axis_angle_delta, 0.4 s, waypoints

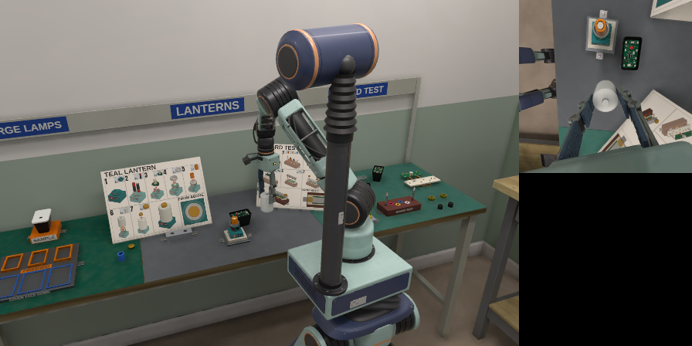R 520 36 151, 0 0 -100, 96 27 0, 50. Base. Camera -757 617 907, 83 -36 -42, -41 -91 -2

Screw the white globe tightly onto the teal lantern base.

position: -0.7 7.6 2.5; rotation: 0.00 0.02 1.00 32.0; gripper: 4.7
base: 0.0 0.0 0.0
